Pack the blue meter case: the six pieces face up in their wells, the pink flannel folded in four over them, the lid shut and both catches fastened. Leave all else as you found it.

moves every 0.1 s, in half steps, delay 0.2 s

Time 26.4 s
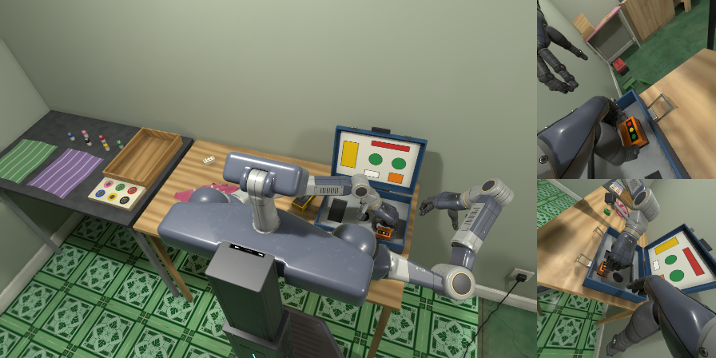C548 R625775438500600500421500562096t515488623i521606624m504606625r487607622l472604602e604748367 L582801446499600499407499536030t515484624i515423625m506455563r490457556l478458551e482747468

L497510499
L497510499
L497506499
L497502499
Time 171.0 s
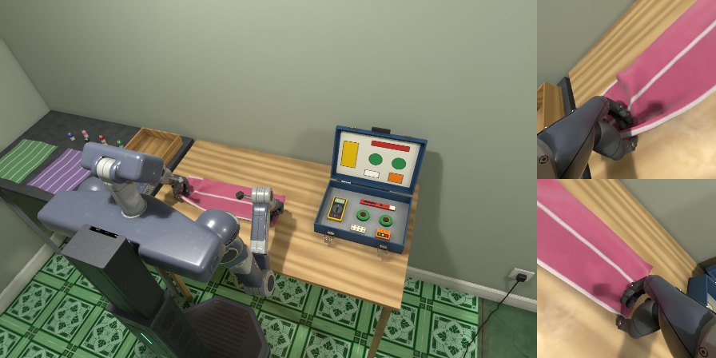C548 R473808472493597475529526592023t515528625i524566625m506565625r490541565l478540558e465794397 L373808512489597477458474413023t515472624i524434626m507434626r490460566l478461558e322789451

R494470485t500485499i500515500m500518499 L492476475t500516500i500484500m500484500
R491450488501494502500t500481499i500518500m500520499e536488516 L495456465500504500500t500519500i500482500m500482500
R487438512503482503500t500486500m500512500 L506436472501514497500t500513500
R485444543505468502500t500493500 L527434481502528495500
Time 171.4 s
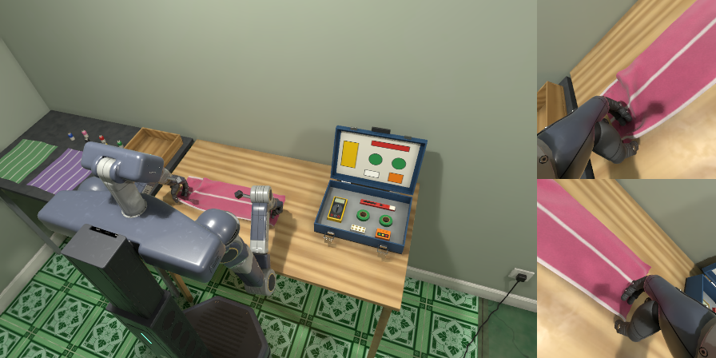C548 R472802470493597475527526593050t515515624i524579625m506582625r490540566l479539559e468793398 L372802507489597477457474413051t515486624i524420626m507420626r490460566l479461559e321789451

R480464573508454503500 L551454488501544493500
R476478590509444505500m500499500 L567472490503556490500
R474484592511440506500 L571480489504560488500e502478547
R470486587511440506500 L569484483504560488500
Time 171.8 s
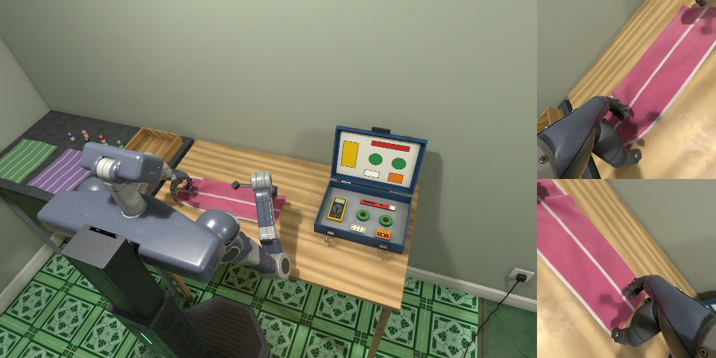C548 R468793485498598478495522597062t515508624i524585625m506586625r490540566l479539559e481785411 L382792505487598483432479430062t515492624i524415626m507415626r490460566l479461559e320784462

R463488579511442506500 L569490479504560488500
R454492572514442507500 L568498477504558488500
R442500564514440507500 L567504473504558488500
R431506554513440506500 L568508471504560488500
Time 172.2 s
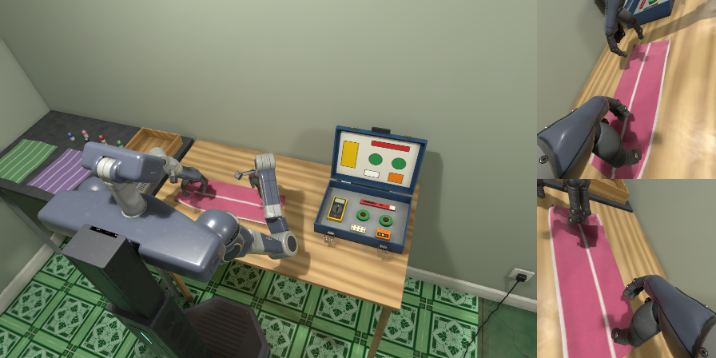C548 R459790504502599486452513587062t515508624i524585625m506585625r490540566l479539559e486776425 L398790501489599491406487468062t515492624i524415626m507415626r490460566l479461559e323780471

R420510543511442506500 L568510471506560487500
R415516536511442506500 L565512470506558487500
R414520532513442506500 L563516470504558488500
R430524524510452504500 L552522475503550490500e527486526
